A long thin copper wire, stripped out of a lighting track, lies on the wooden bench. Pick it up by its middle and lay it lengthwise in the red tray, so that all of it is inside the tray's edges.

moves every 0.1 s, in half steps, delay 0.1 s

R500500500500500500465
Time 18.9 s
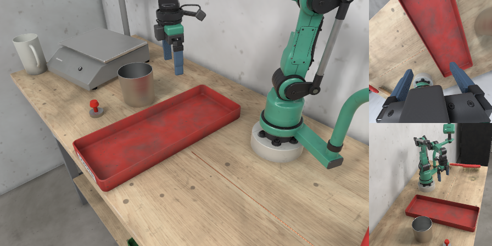C537 R489577407500600500467500594076

R502504493500494500500
R505510481500486497500
R507518468502476496500
R510524458503468495500
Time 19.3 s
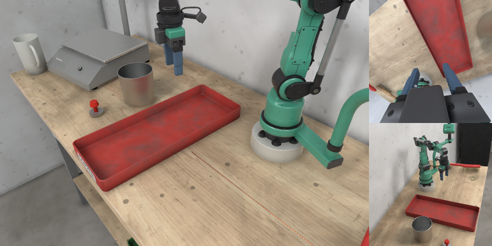C537 R490578406501600500463500593049

R513526453503464495500
R517526455503464495500
R519528454503462495500
R519528454503462495500
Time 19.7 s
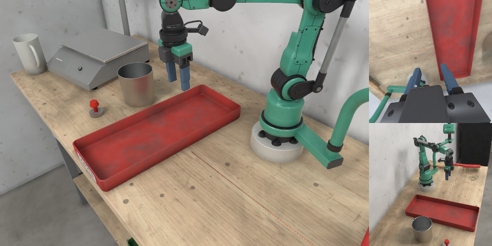C537 R493583396504600503441500581041

R521528457503464495500
R523530458505464496500
R522530461503464497500
R524530463505464496500
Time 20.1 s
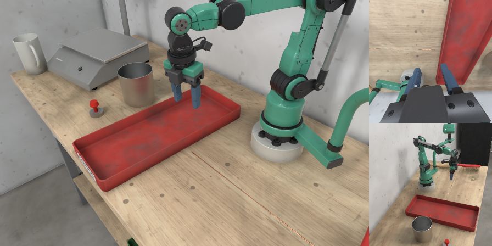C537 R498590386506599509419500559041

R526530463505462496500
R528530464506462498500
R528530464506464498500
R529532466506464498500
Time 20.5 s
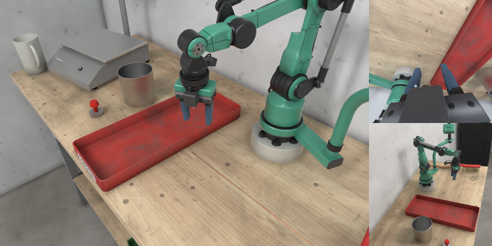C537 R503597378505599514406500534041

R530534467504464499500
R530532470504464499500
R531532472506464498500
R531534472507464499500
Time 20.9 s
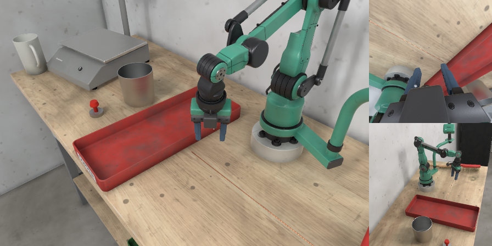C537 R509603372502598519401500511041

R532536473506462501500
R534538475506462501500
R533538478506464501500
R536540478506464501500
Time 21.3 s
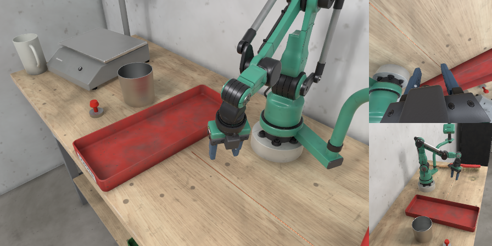C537 R516611366496597523401500483041

R536542481506464501500
R534546482504462502500
R533550483504464502500
R531554485504466502500
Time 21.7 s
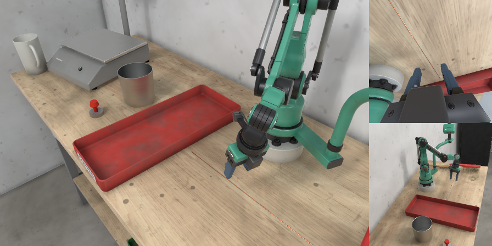C537 R524621361487596525411500454041

R527550488504474502500
R516540494501486502500
R506526498500494500500
R502512499500498500500
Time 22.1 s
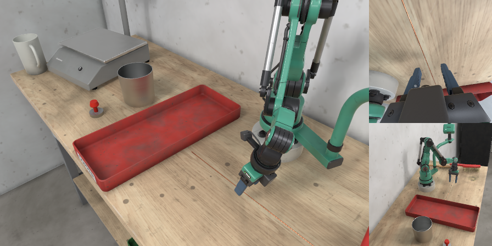C537 R529631360481595525420500440041

hold
hold
R500502500
R500516500
R500532500
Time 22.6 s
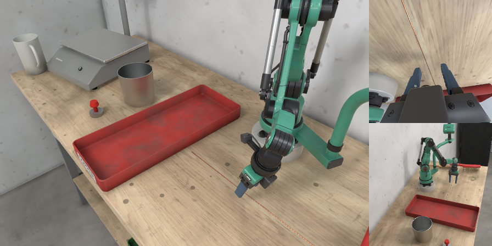C537 R529632359481595525420500440041

R499534498
R499528498
R498522501
R500514500
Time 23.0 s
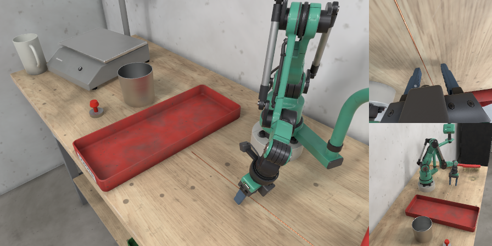C537 R529638359481595525420500440041

R500508500
hold
hold
R500502500500500500460
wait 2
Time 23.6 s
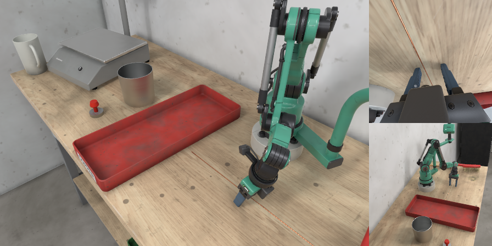C537 R529640359482595525420500440041

hold
hold
hold
R500500500
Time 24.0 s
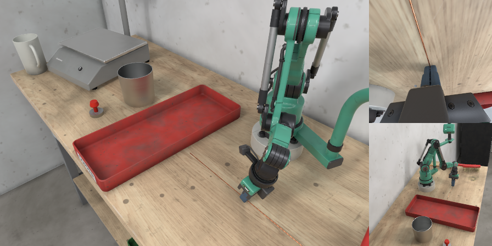C537 R529640359482595525420500440001

R498488501
R498468501
R500444500
R502426499
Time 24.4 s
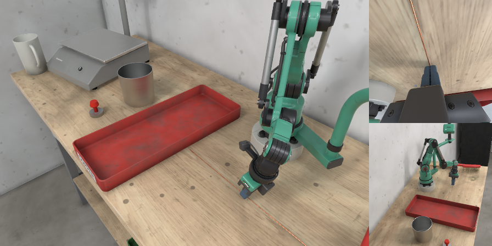C537 R529636359482595525420500440001

R500426500
R501436502
R501462502
hold
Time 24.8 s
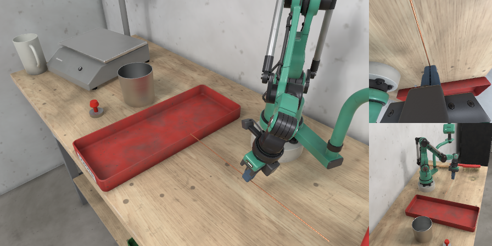C537 R529622359482595525420500440001

hold
hold
R488500507501508502500
R474500516501520502500
R463500525500530500500
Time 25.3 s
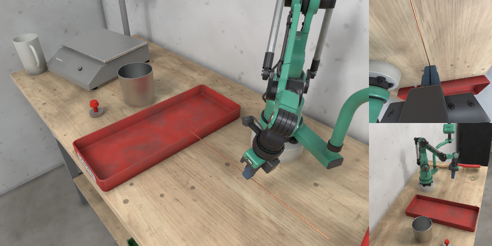C537 R528621360482595525419500442001

R459498529500536500500
R454498532500538500500
R453498534500538500500
R452498537500538500500
